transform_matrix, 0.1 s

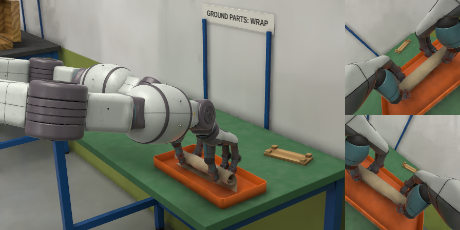R 730 -596 853, 3 0 -100, 100 4 3, 20, tips 24 35 153, 34 77 155, 7 74 155. L 747 -438 850, 2 -1 -100, -97 25 -2, 23, tips 27 -30 154, 34 -74 156, 13 -71 156. Base. Camera -252 -1573 1536, 60 73 -34, 76 -65 -4
right matrix: -0.037 0.999 0.028 0.730 0.999 0.037 0.000 -0.596 -0.001 0.028 -1.000 0.853; gripper: 0.020; thumb: 0.024 0.035 0.153; index: 0.034 0.077 0.155; middle: 0.007 0.074 0.155
left matrix: -0.249 -0.968 0.023 0.747 -0.969 0.249 -0.007 -0.438 0.001 -0.024 -1.000 0.850; gripper: 0.023; thumb: 0.027 -0.030 0.154; index: 0.034 -0.074 0.156; middle: 0.013 -0.071 0.156
base: 0.000 0.000 0.000

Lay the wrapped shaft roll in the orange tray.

right matrix: -0.038 0.999 0.031 0.739 0.999 0.038 0.000 -0.596 -0.001 0.031 -1.000 0.843; gripper: 0.005; thumb: 0.026 0.074 0.138; index: 0.031 0.058 0.148; middle: 0.007 0.055 0.146
left matrix: -0.254 -0.967 0.026 0.755 -0.967 0.254 -0.008 -0.437 0.001 -0.027 -1.000 0.840; gripper: 0.008; thumb: 0.026 -0.075 0.138; index: 0.030 -0.051 0.147; middle: 0.007 -0.051 0.145
